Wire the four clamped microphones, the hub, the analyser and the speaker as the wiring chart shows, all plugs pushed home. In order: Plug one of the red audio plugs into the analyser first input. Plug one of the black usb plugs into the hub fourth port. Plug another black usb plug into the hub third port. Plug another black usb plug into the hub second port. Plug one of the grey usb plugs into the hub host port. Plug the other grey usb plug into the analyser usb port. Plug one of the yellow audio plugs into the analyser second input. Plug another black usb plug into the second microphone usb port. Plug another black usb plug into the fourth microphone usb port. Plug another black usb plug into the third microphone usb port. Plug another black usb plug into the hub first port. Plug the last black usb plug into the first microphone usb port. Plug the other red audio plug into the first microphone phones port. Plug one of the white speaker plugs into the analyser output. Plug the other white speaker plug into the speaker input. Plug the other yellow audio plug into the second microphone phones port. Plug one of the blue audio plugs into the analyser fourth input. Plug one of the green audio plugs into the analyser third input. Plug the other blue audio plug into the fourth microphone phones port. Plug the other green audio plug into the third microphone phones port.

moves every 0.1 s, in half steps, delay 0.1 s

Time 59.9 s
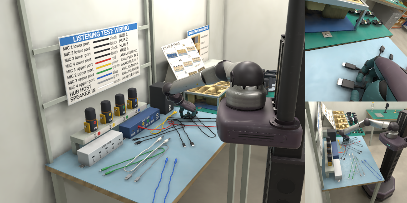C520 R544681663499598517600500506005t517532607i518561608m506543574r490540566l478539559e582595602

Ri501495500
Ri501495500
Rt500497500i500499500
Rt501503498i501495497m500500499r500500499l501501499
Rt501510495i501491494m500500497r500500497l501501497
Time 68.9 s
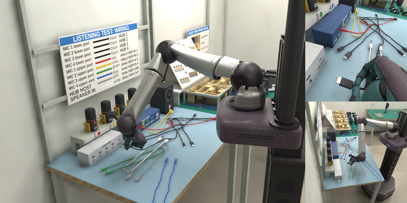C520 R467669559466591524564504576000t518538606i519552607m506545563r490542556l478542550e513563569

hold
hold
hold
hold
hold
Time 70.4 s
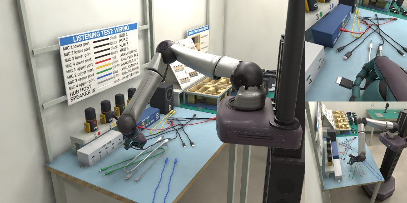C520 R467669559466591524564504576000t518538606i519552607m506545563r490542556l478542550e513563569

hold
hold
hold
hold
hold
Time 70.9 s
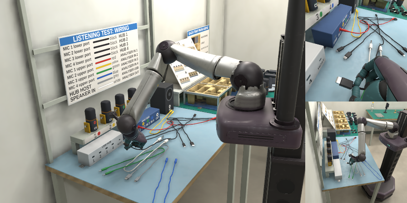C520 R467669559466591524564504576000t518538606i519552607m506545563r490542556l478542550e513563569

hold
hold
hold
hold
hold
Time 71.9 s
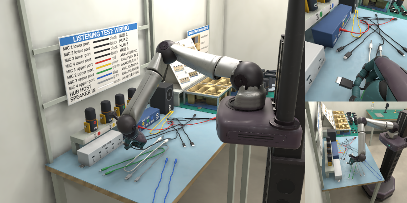C520 R467669559466591524564504576000t518538606i519552607m506545563r490542556l478542550e513563569

hold
hold
hold
hold
hold
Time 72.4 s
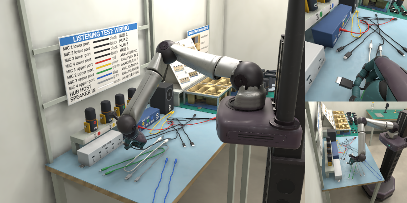C520 R467669559466591524564504576000t518538606i519552607m506545563r490542556l478542550e513563569

hold
hold
hold
hold
hold
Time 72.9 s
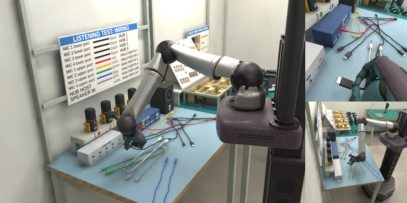C520 R467669559466591524564504576000t518538606i519552607m506545563r490542556l478542550e513563569

hold
hold
hold
hold
hold
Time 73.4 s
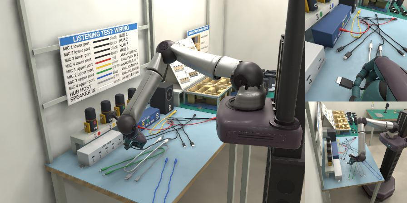C520 R467669559466591524564504576000t518538606i519552607m506545563r490542556l478542550e513563569

hold
R495496503495498495500
R490494508489498485500
R478494516482500478500
R469498522477500473500
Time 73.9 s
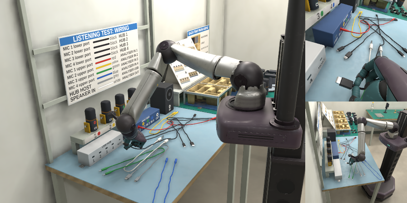C520 R466669559470593521564504577000t518538606i519552607m506545563r490542556l478542550e514563570

R457508528477500475500
R452516533482498480500
R457520530488498487500
R467518524
R481512514
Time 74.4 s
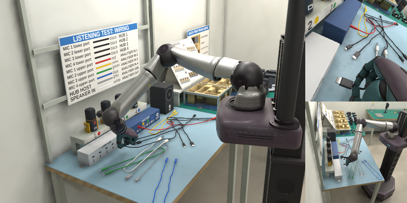C520 R458671564483598509564504576000t518538606i519552607m506545563r490542556l478542550e513567570

hold
R498502502
hold
hold
hold
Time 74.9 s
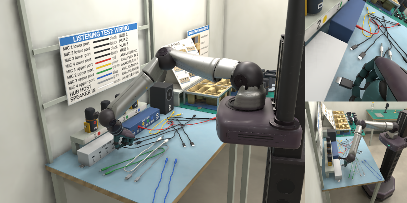C520 R456673566484598508564504577000t518538606i519552607m506545563r490542556l478542550e512570569

hold
hold
hold
hold
hold
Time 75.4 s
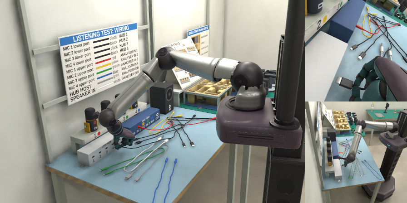C520 R456673566484598508564504577000t518538606i519552607m506545563r490542556l478542550e512570569

hold
hold
hold
hold
hold
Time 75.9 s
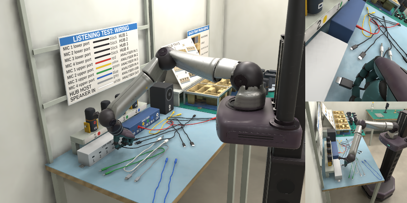C520 R456673566484598508564504577000t518538606i519552607m506545563r490542556l478542550e512570569

hold
hold
hold
hold
hold
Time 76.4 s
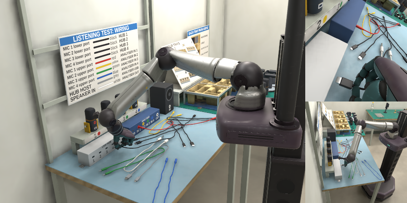C520 R456673566484598508564504577000t518538606i519552607m506545563r490542556l478542550e512570569

hold
hold
hold
hold
hold
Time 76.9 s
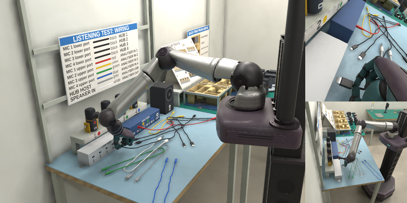C520 R456673566484598508564504577000t518538606i519552607m506545563r490542556l478542550e512570569

hold
hold
hold
hold
hold
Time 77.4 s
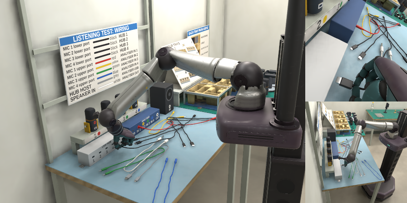C520 R456673566484598508564504577000t518538606i519552607m506545563r490542556l478542550e512570569

hold
hold
hold
hold
hold
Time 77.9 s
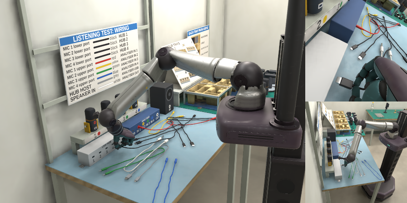C520 R456673566484598508564504577000t518538606i519552607m506545563r490542556l478542550e512570569

hold
hold
hold
R500498502
R498498502
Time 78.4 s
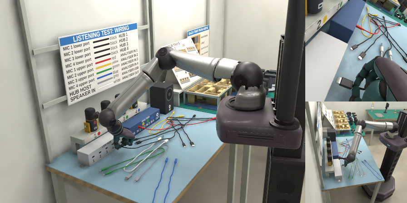C520 R456673566484598508564504577000t518538606i519552607m506545563r490542556l478542550e512570569

R495498503502500502500
R495498503
R495498505
R495498505
R495498505
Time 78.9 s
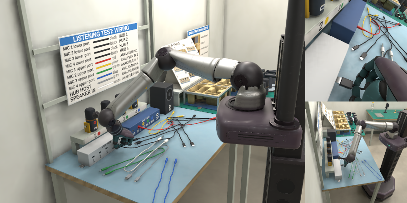C520 R455673566484598509564504577000t518538606i519552607m506545563r490542556l478542550e512570569

R495498505
R495498505500500500500
hold
hold
R502498500
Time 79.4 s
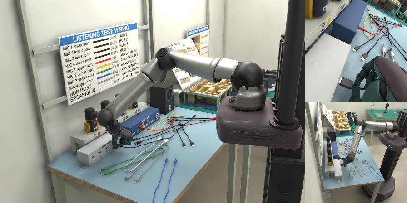C520 R454673567484598509564504577000t518538606i519552607m506545563r490542556l478542550e511570568

hold
hold
hold
hold
hold
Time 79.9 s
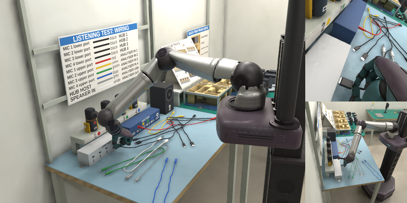C520 R454673567484598509564504577000t518538606i519552607m506545563r490542556l478542550e511570568

hold
hold
R502498502500494500500t502517490i503485489r500501500
R499500504500484500500
R496500507500478500500
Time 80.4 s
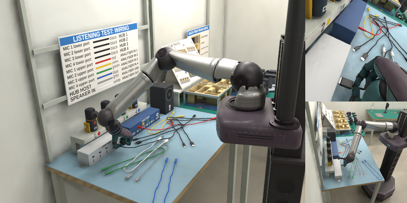C520 R454673567484598509564504577000t518538606i519552607m506545563r490542556l478542550e511570569

R492498509t502517490i503484489
R490498510
R486498509
R484498509
R483498511
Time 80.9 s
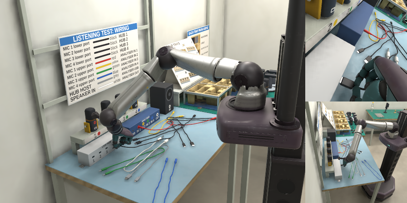C520 R453673568483598507556504583000t517539606i519552608m506545563r490543556l478542550e512569569

R483498511
Rt504514492i503486491l500500501
Rt503511494i502489493m500499501r500500501
Rt503508496i502492495m500499502r500500502l501499502
Rt502505498i501494497m500499503r500499502l501499502
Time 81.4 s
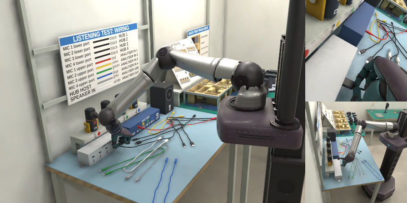C520 R452673568483598507556504583000t516539606i519552608m506545563r490543556l478542551e512570569

Rt503504499i501495498m500499504r500499503l501499503
Rm500500504r500499503l501499503
Rm500500503r500499503
Rm500500502l500500502
Rm500500502l500500501
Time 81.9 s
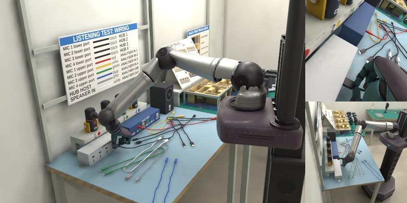C520 R452673568483598507556504583000t516538607i519553608m507544568r490541561l479540555e512570569

hold
hold
hold
R493496507
R495494503
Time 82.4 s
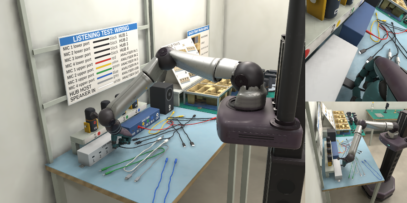C520 R452673568483598507556504583000t516538607i519553608m507544570r490541562l479540556e512570569

R498492502
R495492503
R493494505
R490496508
R488496510
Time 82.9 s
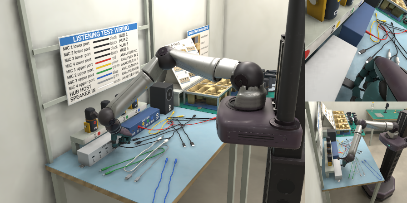C520 R452672568483598507556504583000t516538607i519553609m507544570r490541562l479540556e512569569

R488498510502498502500
hold
hold
hold
R495498505
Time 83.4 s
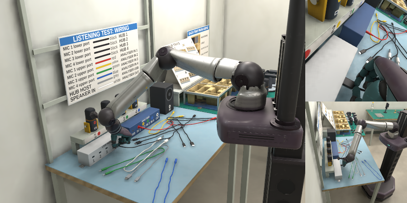C520 R452672568483598507556504583000t516538607i519553609m507544570r490541562l479540556e512569568

R502498502500500500500r500500501
Rt501502498i500498497m500500501l500500501
R502498500t501497499i500504498m500500502r500500502l500500502
Rt501494500i499508499m500499503r500499503
Rt501494501i499508500m500500502r500500502l500500502
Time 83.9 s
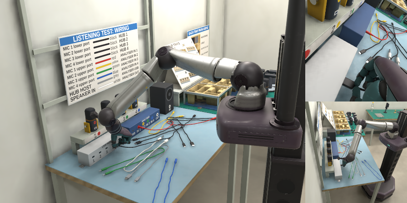C520 R452672568483598507556504583000t517537606i519555607m507544572r490541564l478540557e512569569

Rt501495501i499506501m500500502r500500502
R502496500
R509484496t502497500i500500501l501499501
R520468492i500499500
R541450490t500501500
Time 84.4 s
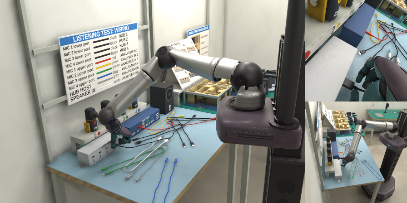C520 R452672568483598507556504583007t518531606i518563608m507543574r490540566l478540559e512568569

R564438499
R594444519498500502500
R618456543495500503500
R634476564e602440572
R641490578493500503500e614448572
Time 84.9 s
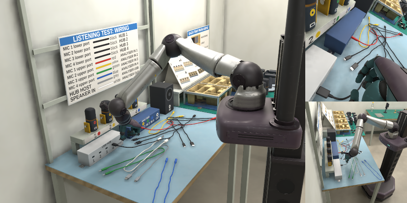C520 R468661571481598506555505583006t518532606i518562608m507543574r490540566l479539560e526553579

R642498584e617452565
R643500587493498503500e621456556
R643502587e625458548
R643502587493500503500
R644502585493500503500
